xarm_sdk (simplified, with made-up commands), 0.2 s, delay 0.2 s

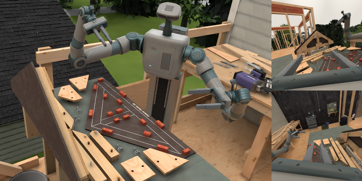R 575 -183 471, 45 80 -39, 75 -58 -33, 24. L 606 338 298, 49 -86 -8, -87 -50 1, 128. Base. Camera 1814 462 977, -82 -30 -49, -39 92 9
right.set_servo_cartesian([575.5, -182.8, 470.9, -139.6, -59.1, 16.1])
right.set_gripper_position(160)
left.set_servo_cartesian([606.2, 337.7, 298.2, 173.4, -85.1, -53.6])
left.set_gripper_position(850)
base.move(0.0, 0.0, 0.0)

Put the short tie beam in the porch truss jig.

right.set_servo_cartesian([658.8, -214.0, 389.0, -158.9, -51.2, 35.5])
left.set_servo_cartesian([606.2, 337.4, 298.3, 174.1, -85.1, -54.3])
base.move(0.1, 0.1, 0.0)
